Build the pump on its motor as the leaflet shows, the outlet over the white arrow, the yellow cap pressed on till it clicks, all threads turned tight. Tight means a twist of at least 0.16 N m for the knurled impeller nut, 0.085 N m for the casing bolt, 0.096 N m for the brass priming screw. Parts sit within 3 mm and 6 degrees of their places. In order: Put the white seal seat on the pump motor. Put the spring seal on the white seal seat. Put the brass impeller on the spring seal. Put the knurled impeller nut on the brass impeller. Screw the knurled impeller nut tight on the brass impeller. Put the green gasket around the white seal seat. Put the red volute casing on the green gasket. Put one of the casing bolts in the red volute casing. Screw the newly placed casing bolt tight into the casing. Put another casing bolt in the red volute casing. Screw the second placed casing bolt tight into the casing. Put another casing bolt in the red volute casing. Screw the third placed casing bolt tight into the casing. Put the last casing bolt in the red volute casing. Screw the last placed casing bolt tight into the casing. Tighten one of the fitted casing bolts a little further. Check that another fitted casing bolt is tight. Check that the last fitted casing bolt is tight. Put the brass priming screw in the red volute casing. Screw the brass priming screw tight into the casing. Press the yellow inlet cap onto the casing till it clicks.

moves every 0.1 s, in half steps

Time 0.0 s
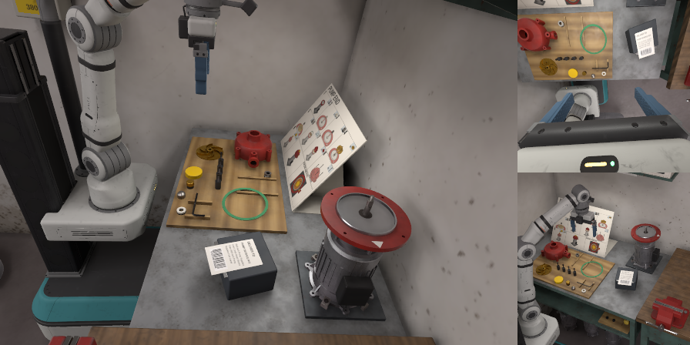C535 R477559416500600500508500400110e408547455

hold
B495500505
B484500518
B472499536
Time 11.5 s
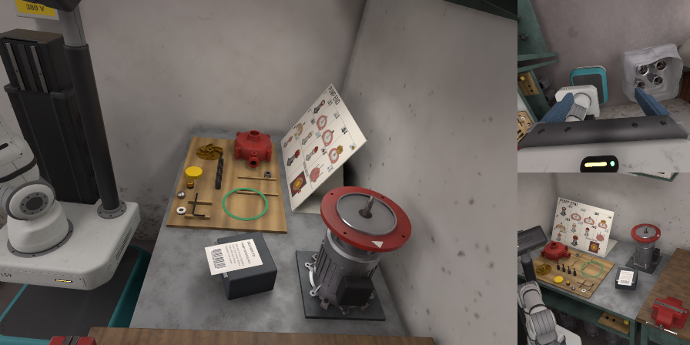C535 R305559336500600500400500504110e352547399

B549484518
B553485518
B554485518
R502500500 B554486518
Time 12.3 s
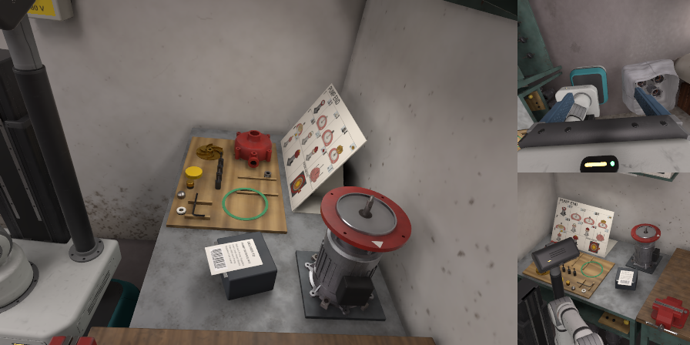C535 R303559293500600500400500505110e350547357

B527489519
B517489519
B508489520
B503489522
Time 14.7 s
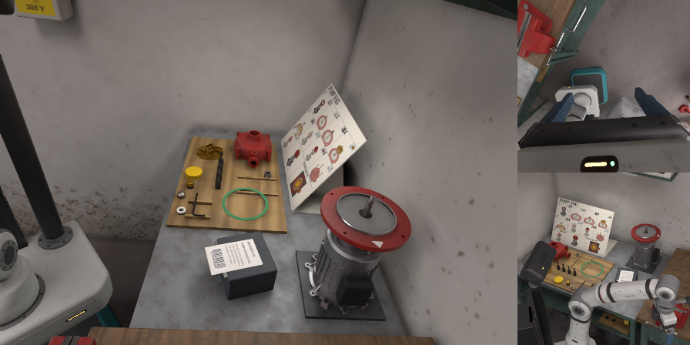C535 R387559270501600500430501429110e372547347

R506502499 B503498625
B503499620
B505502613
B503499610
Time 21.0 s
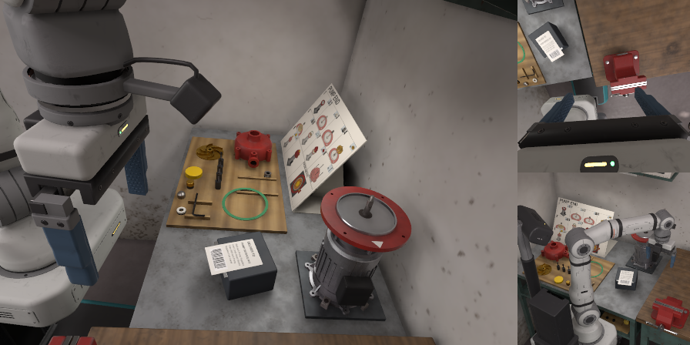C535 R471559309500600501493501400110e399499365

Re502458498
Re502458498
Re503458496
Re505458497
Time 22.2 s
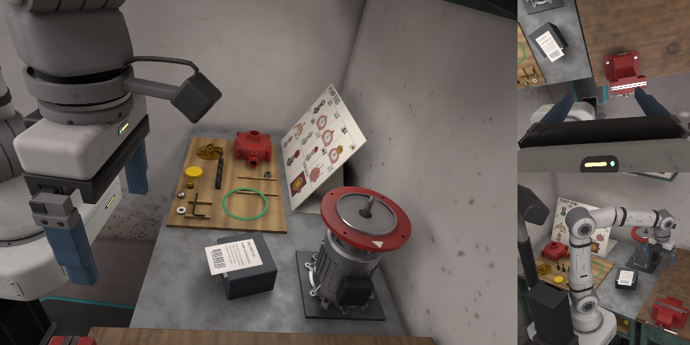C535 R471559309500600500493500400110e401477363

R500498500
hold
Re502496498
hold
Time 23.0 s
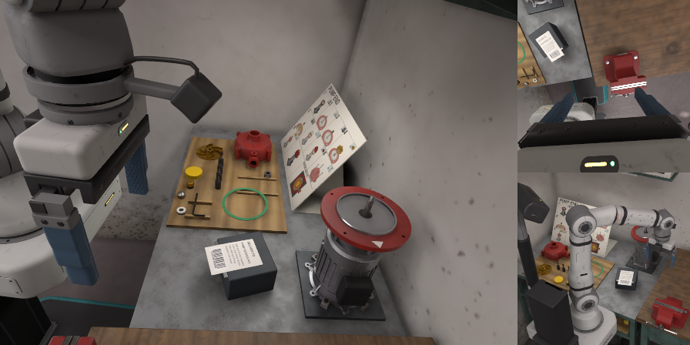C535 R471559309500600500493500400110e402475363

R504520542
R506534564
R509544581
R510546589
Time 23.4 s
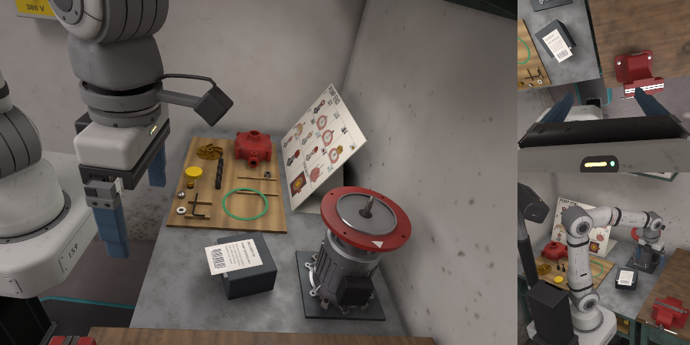C535 R473568324500600500493500400110e399475366

R509546591500502500500
R509548591
R509550591
R509548591502502498500
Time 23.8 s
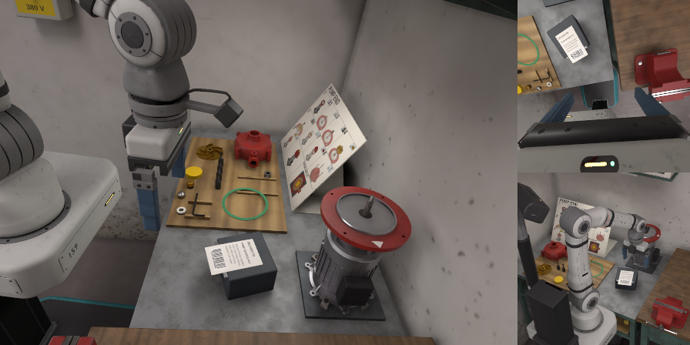C535 R475578344499600499492499400110e398475366

R509548593
R509548593
R511550592
R511550592
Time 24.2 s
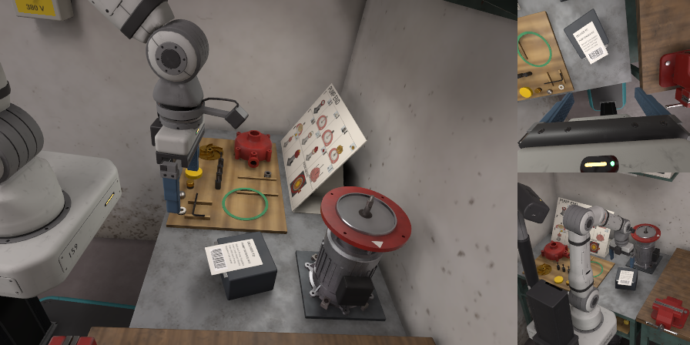C535 R477589364500600499491499400110e402475366

R509550593502502500500
R511548594
R511548592
R509550591502502498500
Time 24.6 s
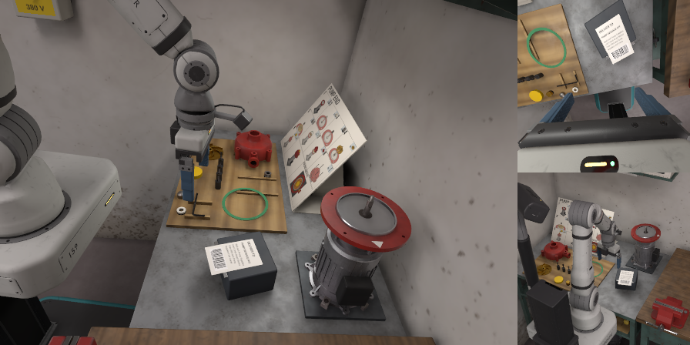C535 R479600383499600499490499401110e413476369

R509550591
R511550594
R511548592
R510546587500502500500
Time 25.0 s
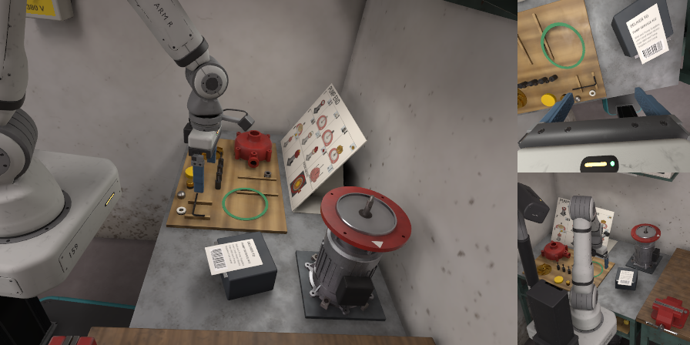C535 R481610403500600499489499401110e426480378

R508544579
R507534562
R506520542
R503510519
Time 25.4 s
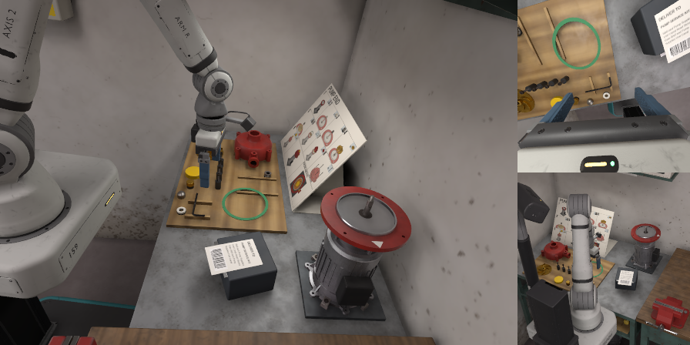C535 R482617414500600499488499401110e434484387

hold
hold
R500498500
hold
hold
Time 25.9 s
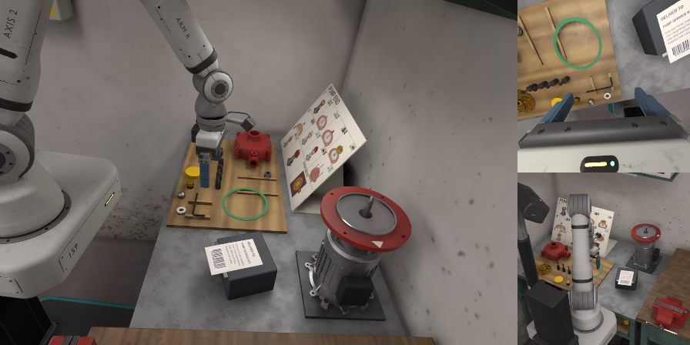C535 R482617414500600499488499401110e434484387

R488512500500502500460
R473526501500504500460
R455542502500506500460
R441556501502506500460
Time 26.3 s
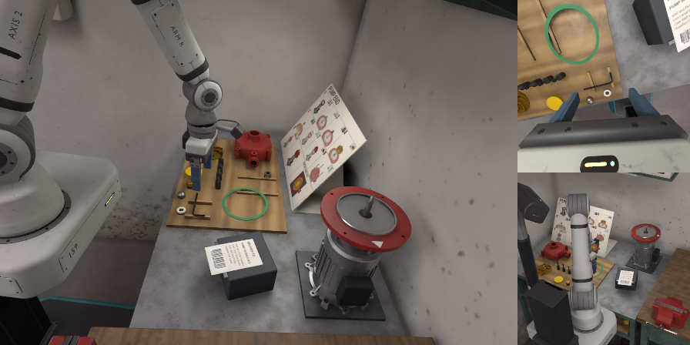C535 R475624415500600499485499401084e435485389

R435562502502508500460
R436564502500508500460
R451568501500506500465
R467566500
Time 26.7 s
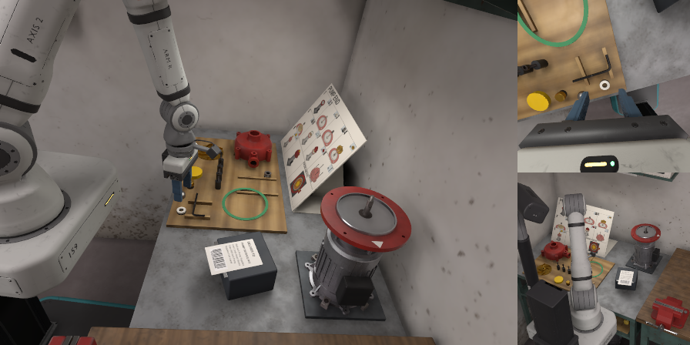C535 R463638415500600500480500402048e440490398

R484552501500502500500
R494534499
R500518500
hold
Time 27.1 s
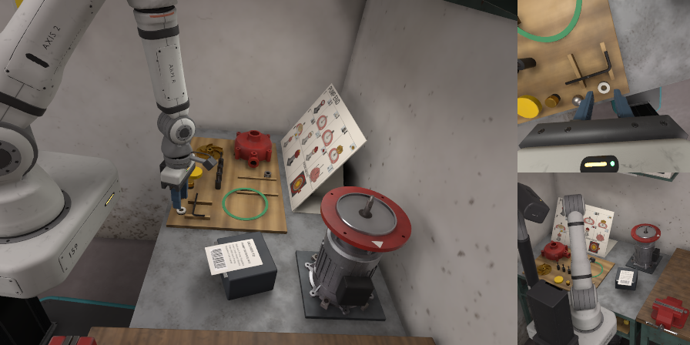C535 R462645415500600499479499402035e446496403

hold
hold
hold
R501516496
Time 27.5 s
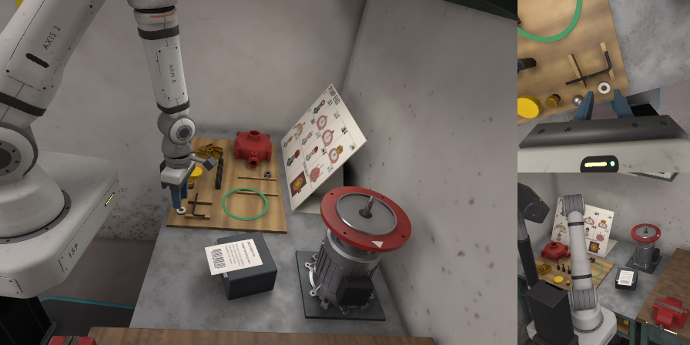C535 R462645415500600500479500402035e446496403

R501532494
R503540496
R502536500
R500522500
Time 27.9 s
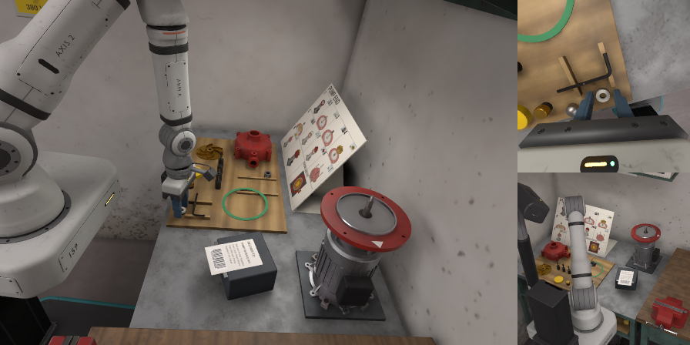C535 R462653414500600499479499402035e453502407

hold
hold
R500500500500500500464
hold
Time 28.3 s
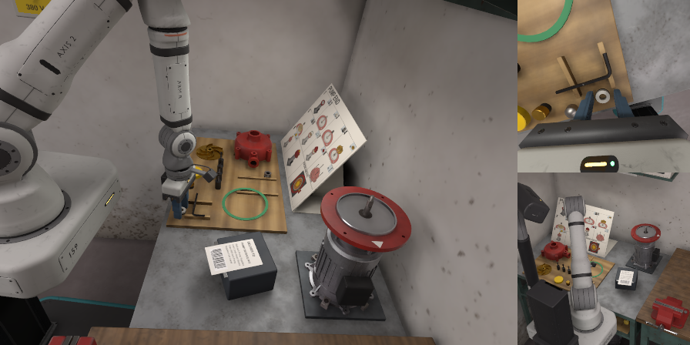C535 R462653414500600500479500402035e453503408

hold
hold
hold
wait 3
R502474500
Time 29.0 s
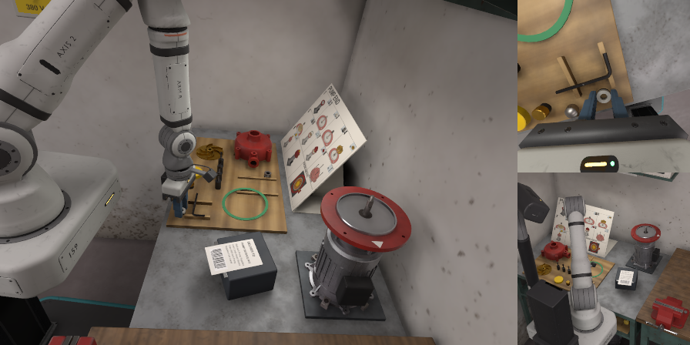C535 R462653414500600500479500402025e453503408

R507448497
R523426488
R542416479
R565420469
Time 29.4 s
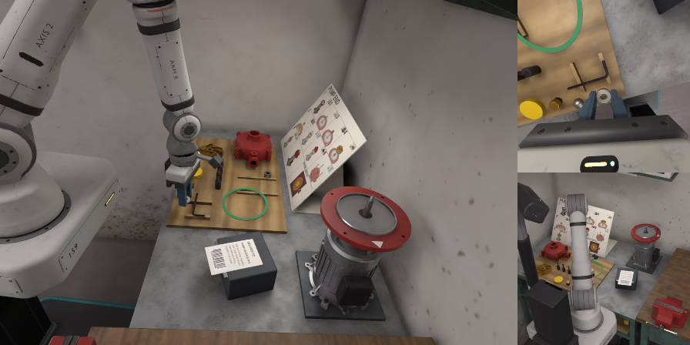C535 R467639412500600500479500402025e444492397

R578432462
R585440459
R585440459
R585440459
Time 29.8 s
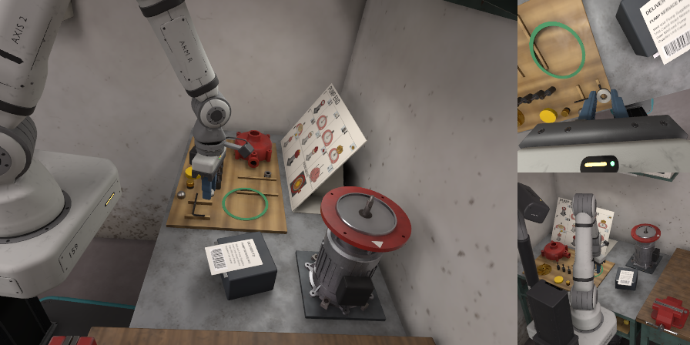C535 R485625404499600500479500402025e441487385

R585440461
R583442461
R583440461
R583440459
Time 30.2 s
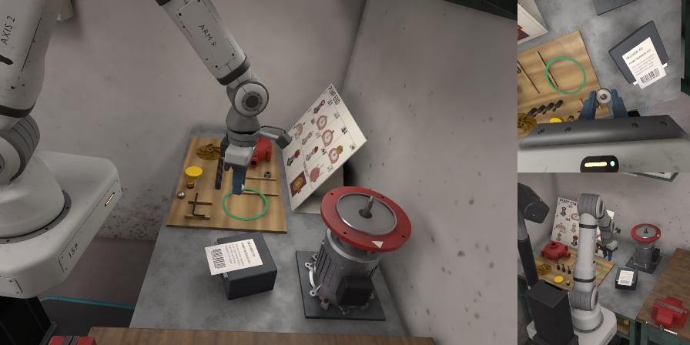C535 R503612395500600500479500402025e442486378

R583440459
R583442461
R583442461
R583442461
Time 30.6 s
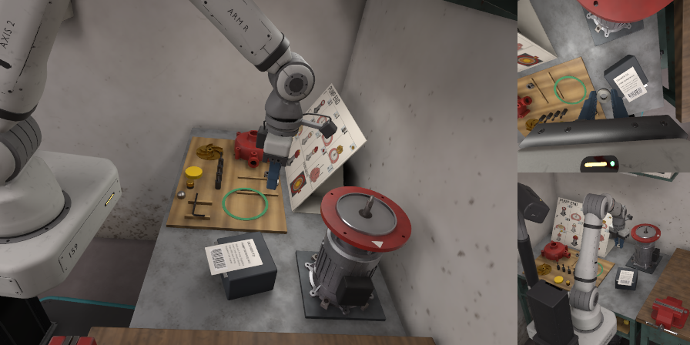C535 R521598386499600500479500402025e446488374

R583440461
R585442461
R585446459
R587456457
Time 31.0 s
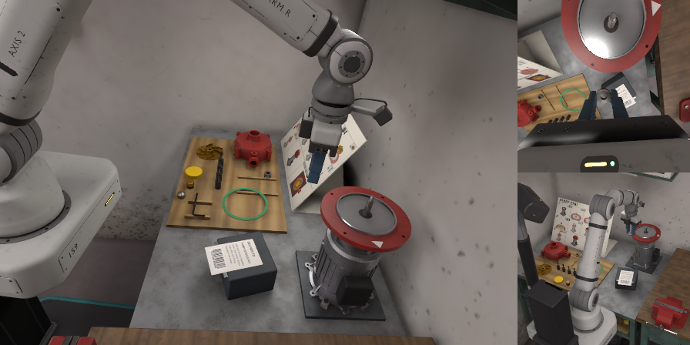C535 R540586377499600500479500402025e455493371

R592468456
R592484456
R585498459
R560512471
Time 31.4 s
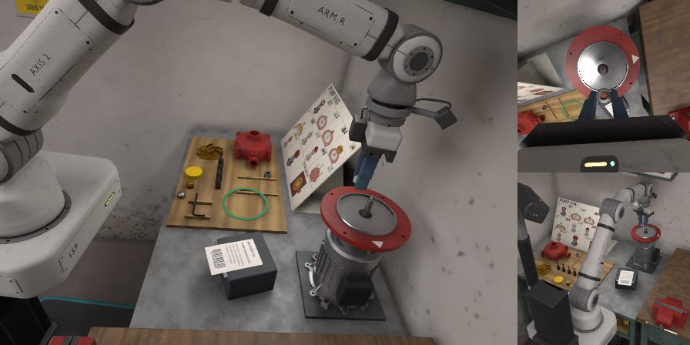C535 R559581368499600500480500402025e469505367

R532520484
R511514494498500498500
hold
R500500502
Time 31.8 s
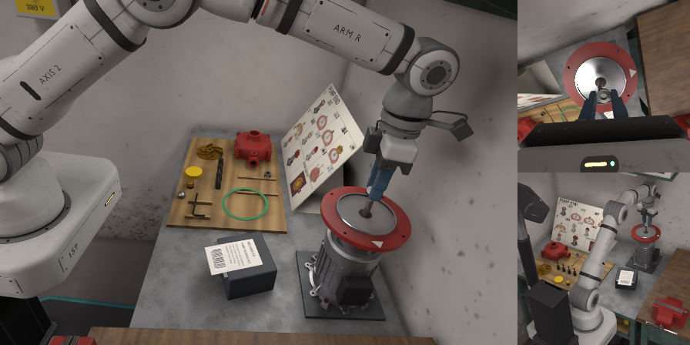C535 R563584366500600500479500402025e473509366

hold
R500500502
R503504505502500500500
R506510509
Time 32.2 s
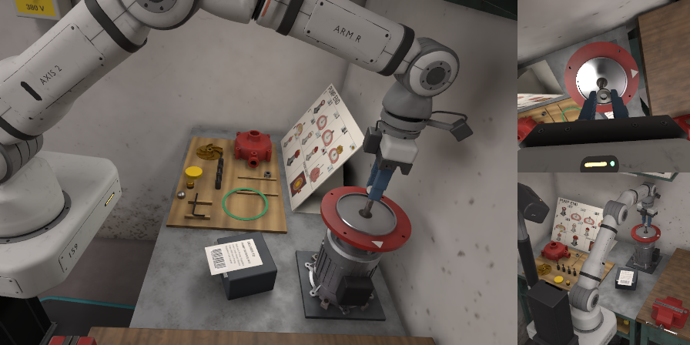C535 R564585367500600500479500402025e473509366

R505520507502502502500
R501526504
R500530500
R500530500
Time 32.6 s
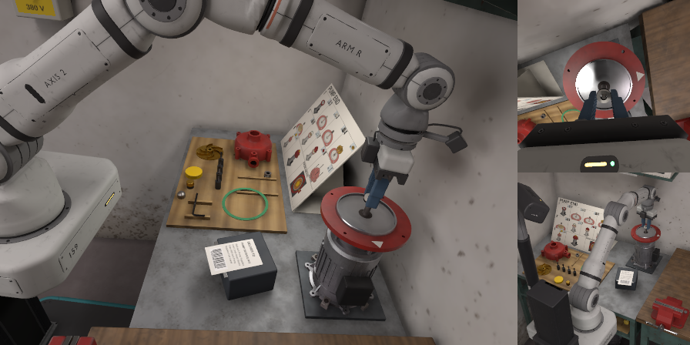C535 R565590367499600501479501402025e475512367

R500530500
R498532502
R498530502
R498526502
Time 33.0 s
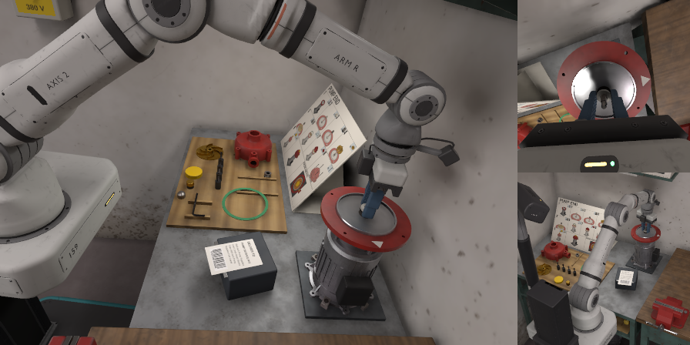C535 R565597367499600501479500402025e476513367

R498516502
hold
hold
R498500502500500500510
hold
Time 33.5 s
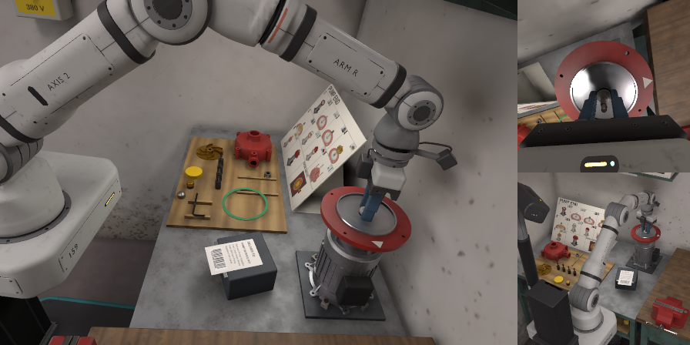C535 R565598367499600500479500402025e477514367

hold
hold
hold
hold
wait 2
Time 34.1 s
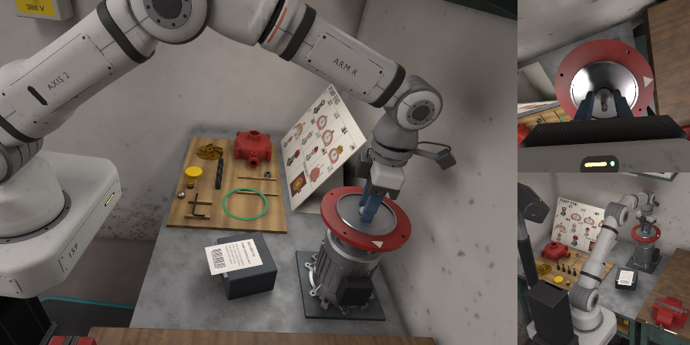C535 R564598368499600500479500402035e476513367

R500476498
R500448500
R493418503
R482406511500506500500
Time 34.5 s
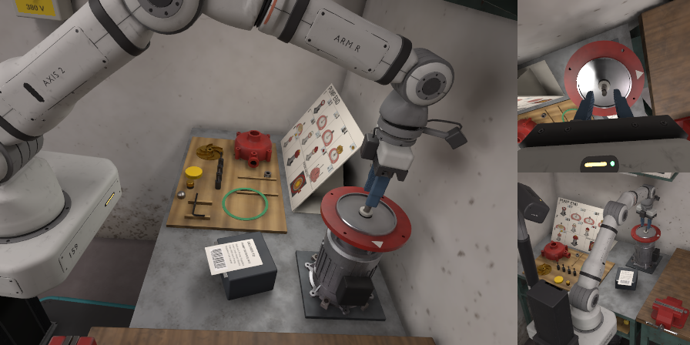C535 R564586368499600501478500402035e474511367

R456420526500516500500
R429450542500524500500
R415476553500530500500
R409494560502532502500
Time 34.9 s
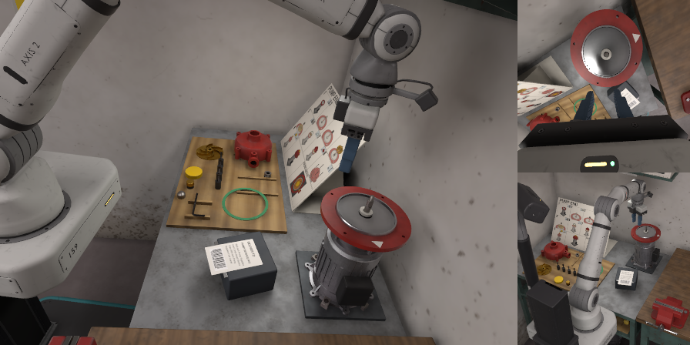C535 R548576378500600501460500408035e461498370

R416508570502534502500
R424514577500536502500
R439524586500536502500
R454534591500536500500
